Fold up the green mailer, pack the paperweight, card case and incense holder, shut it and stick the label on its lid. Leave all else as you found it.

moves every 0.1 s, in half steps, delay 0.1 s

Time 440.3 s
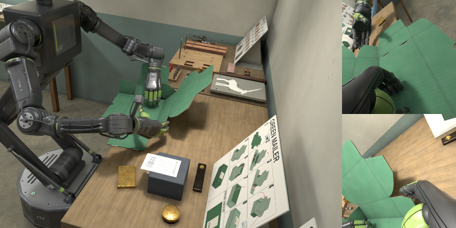C533 R494649476506524597589542484096t516488623i521606624m504607625r488607622l472604602e393645443 L489666537500600509500491600036t515478624i521428625m504427625r488427621l473425609e457636621

R431494516m500499500
R441498533m500498500 Li500485501
R456502550502498501500
R483504564m500498500
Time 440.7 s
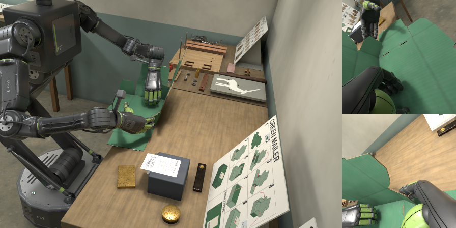C533 R480648481506524597589542484096t516488623i521606624m504607625r488607622l472604602e380647440 L489666537501600509499491600036t515478624i521429625m504428625r488427621l473425609e457636621

R505504571 Li500484501
R520506571 L498518503
R528508567m500501500
R538512560
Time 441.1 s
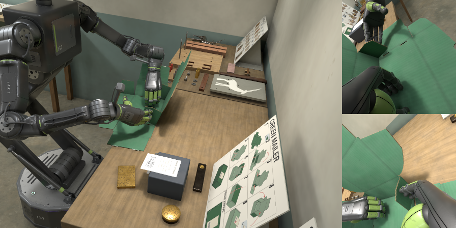C533 R481650494506523597589542485096t516488623i521607624m504606625r488607622l472604602e382650444 L489666537501600509499491600036t515478624i521428625m504427626r488427621l473425609e457636621

R543516549i500499500
R529512528
Li500484501
L496520502
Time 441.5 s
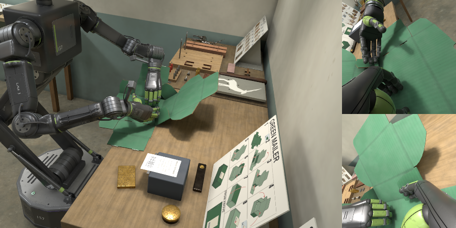C533 R488652504505523597589542485096t516488623i521605624m504606625r488606622l472604602e390653450 L489666537501600509500491600036t515478624i521428625m504427626r488427621l473425609e457636621

R500498500 Lm500500501
Lm500500501
Rr500501500 Lm500501500
R491496486
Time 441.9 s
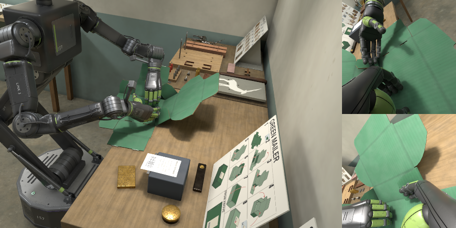C533 R488652504505524597589542485096t516488623i521605624m504607625r488606622l472604602e390653450 L489666537501600509499491600036t515478624i521428625m504427626r488427621l473425609e457636621

R466486455
R447482424
R447484409497498498500
R454486407494494495500
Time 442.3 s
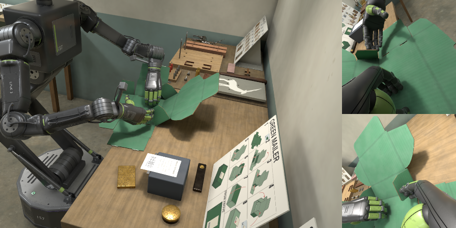C533 R480650493506524597589542484096t516488623i521605624m504607625r488607622l472604602e383650444 L489666537501600509499491600036t515478624i521428625m504428625r488427621l473425609e457636621

R458488405492492494500
R451494415495492494500
R428506442499492492500 Li500483501
R409514465500494490500
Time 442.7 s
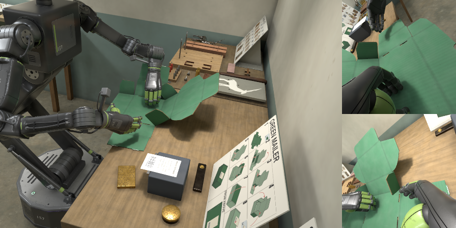C533 R469648473502528596592537487096t516488623i521605624m504607625r488607622l472604602e373644437 L489666537500600509499491600036t515478624i521428625m504428625r488427621l473425609e457636621

R400516474502494491500
R399516475502494491500 Lm500499500
R399518475502494491500
R411528479506496492500
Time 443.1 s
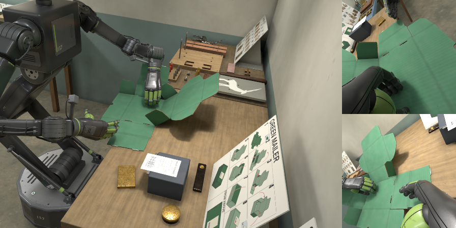C533 R446652467501528596595530491096t516488623i521605624m504607625r488607622l472604602e352643437 L488666537501600509499491600036t515478624i521428625m504428625r488427621l473425609e457636621

R435552487512500494500
R460578493519504494500 Li501483500
R478598499525508496500
R499592502526510499500 Lm500501500
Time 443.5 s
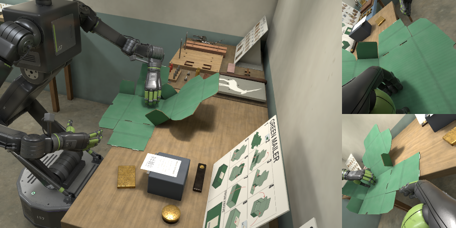C533 R433664465504517598596525492096t516488623i521605624m504607625r488607622l472604602e339648447 L488667537501600509499491600036t515478624i521427625m504427625r488427621l473425609e457636621

R528550503517510500500 Li501484501
R550514499509512502500
R557502497506514499500 Li501485502
R546488499504512501500 L498518503
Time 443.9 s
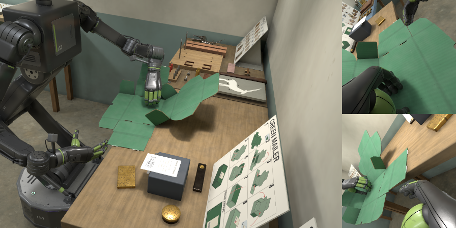C533 R440674465512505599596526487096t516488623i521605624m504607625r488607622l472604602e344655454 L488667537501600509499491600036t515478624i521426625m504428625r488427621l473425609e457636621

R525454503502506501500
R510428507497502500500 Li501486501
R504420515492498501500
R508420523489496502500e488468462
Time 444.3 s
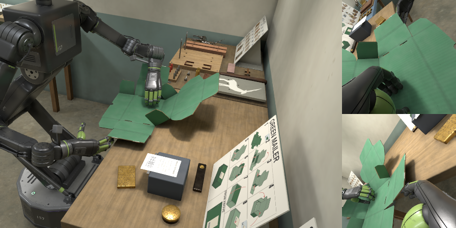C533 R445663466516505599595526483096t516488623i521606624m504607625r488607622l472604602e345655453 L489666537501600509499491600036t515478624i521426625m504428625r488427621l473425609e457636621

R519424531483494503500i501500500 Li500487501
R526430542480494503500
R529438551480494503500 Li500487502
R529446558480494503500
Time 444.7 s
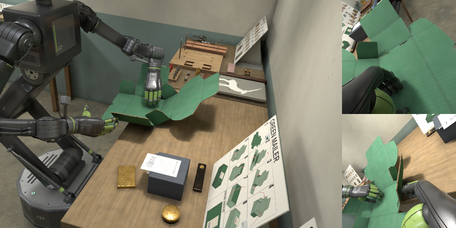C533 R450646475511521597595526484096t516488623i521605624m504607625r488607622l472604602e347646441 L488666537501600509499491600036t515478624i521427625m504428625r488427621l473425609e457636621

R528450563479494505500i501500500 Li500487502
R526460569480494503500i501499500 Li501487501
R523476574483496503500i501497501
R520490577486498502500i501495502
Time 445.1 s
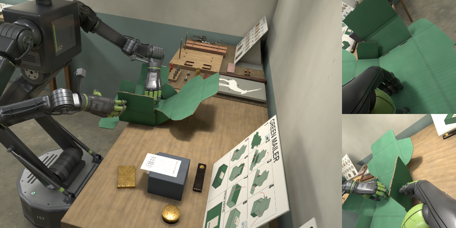C533 R454638487507534594595526484096t516488623i521604624m504607625r488607622l472604602e354640434 L488666537501600509499491600036t515478624i521427626m504428625r488427621l473425609e457636621

R518496580486496502500i500494502e559512504
R514496569489496502500i500496501e557518510 Li500488500
R509498539
R503500510i500504499
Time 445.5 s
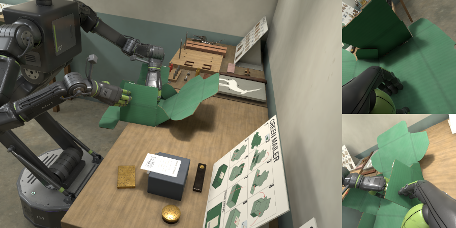C533 R458638503504542591595526483096t516488623i522598626m504607625r488607622l472604602e367641434 L489666537500600509499491600036t515478624i521427625m504428625r488427621l473425609e457636621

R500498500500500500500i500507498
hold
Lm500499500
R502500501m500499500 Li500489502
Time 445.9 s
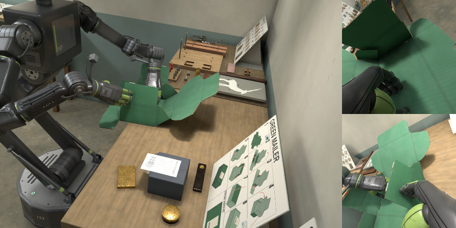C533 R458638502505542591595526483096t516488623i522605624m504607625r488607622l472604602e367641434 L489666537501600509499491600036t515478624i521427625m504428625r488427621l473425609e457636621

L498520503
R502502501
R503502502
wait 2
Rm499500501
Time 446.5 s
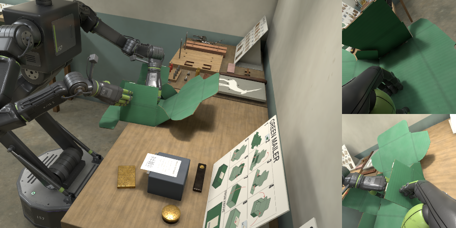C533 R458638503505542591595526483096t515488623i522605624m504606625r488607622l472604602e368641434 L489666537501600509499491600036t515478624i521428625m504427625r488427621l473425609e457636620

hold
R499500492
R492502457504498495500
R484506424508496493500
R478512412509496492500
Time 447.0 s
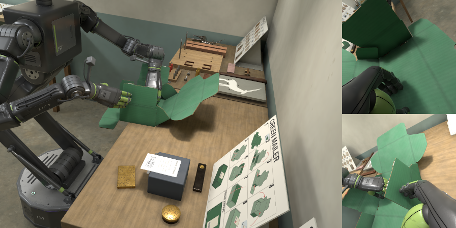C533 R456639494504540592596524485096t515488623i522605624m503606626r488607622l472604602e360638432 L489666537500600508499492600036t515478624i521428625m504427625r488427621l473425609e457636620

R477518413508496493500i499500500m501500499e445500511
R475532419508496496500
R470542429507496498500 Li500488501
R457546444502494497500
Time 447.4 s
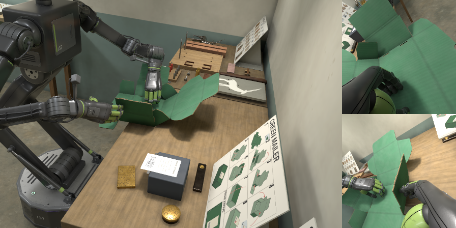C533 R450644478504535594597521488096t515488623i521606624m504606625r488607622l472604602e351638434 L489666537501600509499491600036t515478624i521428625m504427625r488427621l473425609e457636621

R444546459500492493500
R433548473500492493500
R433552486502492491500
R457570501507492490500
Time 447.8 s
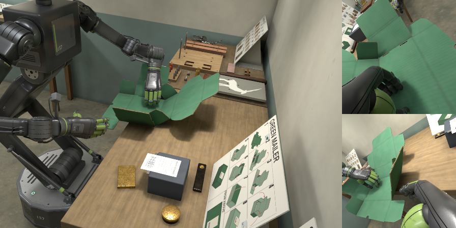C533 R435655469501533594599514494096t515488623i521606624m504606625r488607622l472604602e338643443 L488666537501600509499491600036t515478624i521428625m504427625r488427621l473425609e457636621

R483588513515492493500
R495594516516494495500
R497586520515496493500
R502550531510498497500
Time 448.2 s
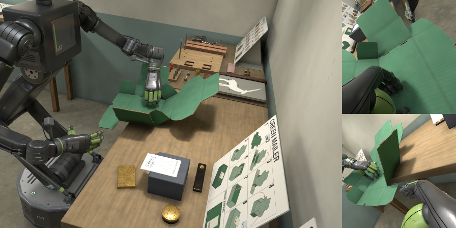C533 R432674472498522598600509500096t515488623i521606624m504606625r488607622l472604602e340653453 L488666537501600509499491600036t515478624i521428625m504427625r488427621l473425609e457636621

R506514542503498500500
R508500546
R509492542
R506470529
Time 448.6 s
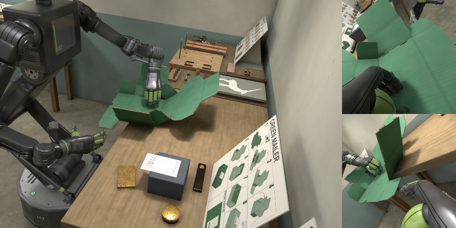C533 R433676481497521598600509501096t515488623i521606624m504606625r488607622l472604602e340655457 L488666537501600509499491600036t515478624i521427625m504427625r488427621l473425609e457636620

R504448518
R504440518i501500500
R505444526
R508448536
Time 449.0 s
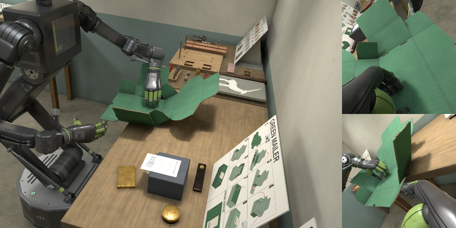C533 R434666485498521598600509501096t515488623i520606624m504606625r488607622l472604602e338654456 L488666537501600509499491600036t515478624i521428625m504427625r488427621l473425609e457636620

R511456543
R511468550
R511476555 Li500489502
R512484561i501500500
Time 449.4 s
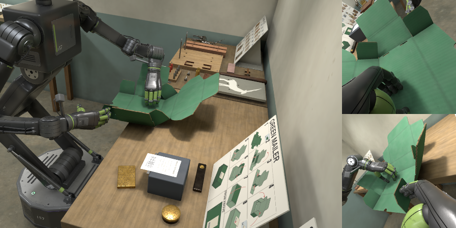C533 R436657496498521598600509501096t515488623i521606624m504606625r488607622l472604602e338653455 L488666537501600509499491600036t515478624i521428625m504427625r488427621l473425609e457636620

R512494561
R512502561
R511506555
R508504533r500499500
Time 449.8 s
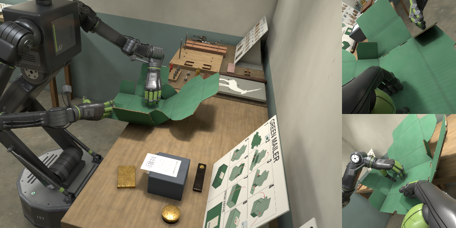C533 R438656508498521598600508501096t515488623i522606624m504606625r488607622l472604602e339655457 L488666537501600509499491600036t515478624i521428626m504427625r488427621l473425609e457636620

hold
Li501489501
hold
Rr499500500
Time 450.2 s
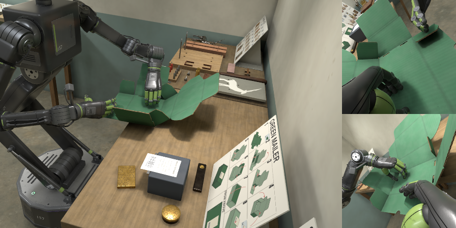C533 R438657511498521598600508501096t515488623i522606624m504606625r488607622l472604602e340656459 L489666537501600508499492600036t515478624i521428626m504427625r488427621l473425609e457636620

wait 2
Li500489500
Rr499500500
hold
R503500500
hold
Li500490502m500500501
hold
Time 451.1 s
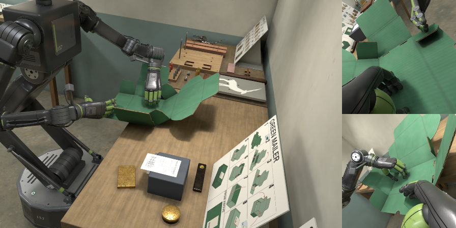C533 R438657510498521598600508501096t515488623i522606624m504606625r488606622l472604602e340656458 L489667537501600509499491600036t515478624i521427625m504428625r488427621l473425609e457636620

hold
R467498511501504506500r499501500
R435498524503506510500
R434508536507508510500
R452524545508512509500 L496520505
